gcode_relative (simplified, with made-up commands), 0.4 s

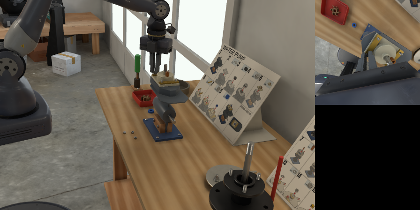R 549 -123 238, -1 0 -100, 58 -81 0, 9. Base. Camera -101 -1210 700, 47 77 -43, 86 -51 4

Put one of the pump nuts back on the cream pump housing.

G91 G1 X0.2 Y-0.3 Z-0.1 A-0.4 B-0.3 C-49.8 S0.0
